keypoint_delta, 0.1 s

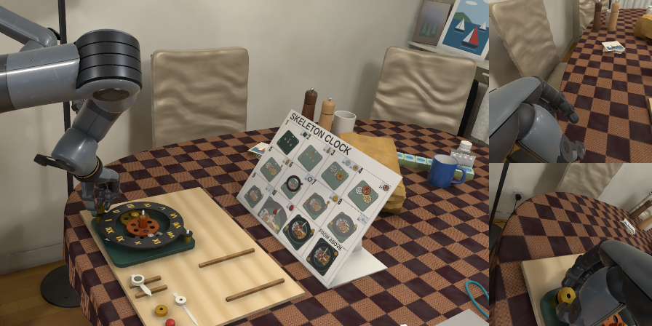R -280 668 1037, 2 100 0, 31 0 95, 19, tips 16 28 123, 25 63 124, 6 63 125, -13 40 66. L -366 561 1308, 45 84 -29, -40 -11 -91, 13, tips 16 -26 123, 25 -67 125, 6 -43 74, -13 -40 67. Base. Camera 736, 5 44 90, 99 -11 0

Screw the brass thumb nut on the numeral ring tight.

R499501501488499511511499488t501502499i500497500m500499498r500500499 L500500500498499496502500504t500500500i499500500m500500500r500500500 B500500500
